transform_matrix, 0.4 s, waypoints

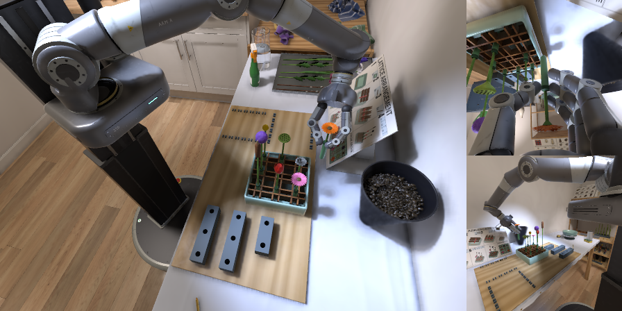R 583 382 232, 19 -65 -74, 98 15 13, 14, tips 0 -18 176, 30 15 178, 0 19 179, -30 14 178. Base. Camera 682 -148 835, -42 42 -80, 79 60 -10
matrix: -0.024 0.981 0.195 0.583 0.750 0.146 -0.645 0.382 -0.661 0.130 -0.739 0.232; gripper: 0.014; thumb: 0.000 -0.018 0.176; index: 0.030 0.015 0.178; middle: 0.000 0.019 0.179; ring: -0.030 0.014 0.178
base: 0.000 0.000 0.000

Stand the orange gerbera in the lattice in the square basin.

matrix: -0.076 0.966 0.246 0.519 0.748 0.218 -0.627 0.362 -0.659 0.136 -0.740 0.174; gripper: 0.010; thumb: 0.000 -0.016 0.176; middle: 0.000 0.017 0.177
